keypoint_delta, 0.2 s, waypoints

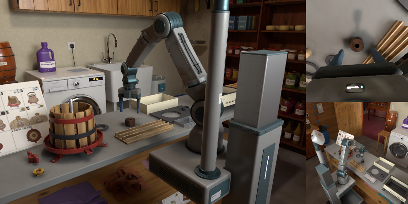R -121 419 1262, 0 100 -1, 97 0 -26, 83. Base. Camera 1265, 0 28 96, 100 -1 0

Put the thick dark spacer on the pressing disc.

R501518500501500501501500500
